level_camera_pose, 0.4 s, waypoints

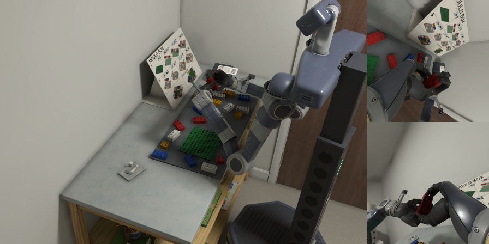R 174 1047 1639, -54 -3 -84, -59 -71 40, 58, tips 15 11 125, 24 83 125, 7 83 125, -10 42 56, -22 42 51. L 161 1045 1624, 60 -4 80, 55 -71 -44, 26, tips 15 -26 124, 23 -67 125, 6 -67 125, -10 -40 63, -21 -39 57. Base. Camera 1269, 2 62 79, 100 -3 0
R543762660446497416441429540058t500500500i500500500m500500500r500500500l500500500 L540761656560496580555429456026t500500500i500500500m500500500r500500500l500500500 B500500500

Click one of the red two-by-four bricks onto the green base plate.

R543762660447497416441429540045t500499500i500501500m500501500r500499500 L540761656559496580555429456011t503471490i498514496m500514494r500500495l500499496
